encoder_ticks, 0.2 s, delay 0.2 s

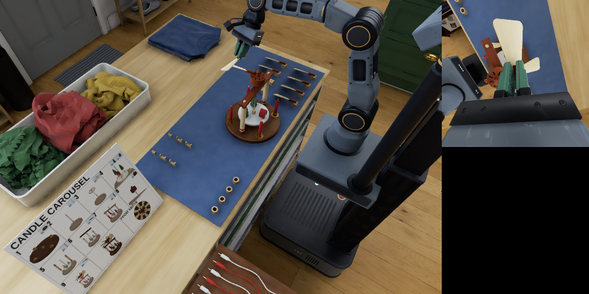R joints 0 11 87 24 75 -82, 518 74 373, 12 39 -91, 97 -23 4, 7. Torso joints 474. Base. Camera 66 910 1083, 32 -50 -81, -84 -54 0
2047,2174,3043,2318,2901,1113,7,474,0,0,2048

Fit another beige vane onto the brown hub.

2015,2112,3187,2319,2911,1001,0,474,0,0,2048
